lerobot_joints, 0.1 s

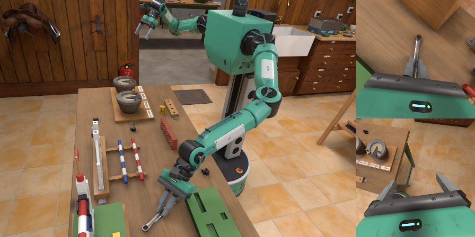R joints -1 71 27 135 -103 90 25, 456 -412 267, 56 12 -82, 20 -98 0, 110. L joints 67 52 -77 46 68 -41 -155, 788 668 16, 57 24 -79, 39 -92 0, 13. Torso joints 658. Base. Camera 1030 1105 698, -43 -72 -55, -88 46 9
{"right_j1.pos": -1.2, "right_j2.pos": 71.2, "right_j3.pos": 26.7, "right_j4.pos": 135.1, "right_j5.pos": -102.7, "right_j6.pos": 89.6, "right_j7.pos": 25.1, "right_grip.pos": 100, "left_j1.pos": 66.9, "left_j2.pos": 52.0, "left_j3.pos": -76.5, "left_j4.pos": 45.9, "left_j5.pos": 68.0, "left_j6.pos": -40.6, "left_j7.pos": -155.3, "left_grip.pos": 12, "t1.pos": 657.6, "forward.pos": 0.0, "left.pos": 0.0, "turn_left.pos": 0.0}

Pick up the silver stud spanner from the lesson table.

{"right_j1.pos": -1.3, "right_j2.pos": 71.1, "right_j3.pos": 26.9, "right_j4.pos": 135.2, "right_j5.pos": -102.6, "right_j6.pos": 89.7, "right_j7.pos": 25.1, "right_grip.pos": 100, "left_j1.pos": 68.0, "left_j2.pos": 53.2, "left_j3.pos": -76.4, "left_j4.pos": 48.4, "left_j5.pos": 67.0, "left_j6.pos": -42.5, "left_j7.pos": -154.0, "left_grip.pos": 0, "t1.pos": 657.7, "forward.pos": -0.1, "left.pos": 0.1, "turn_left.pos": 0.0}
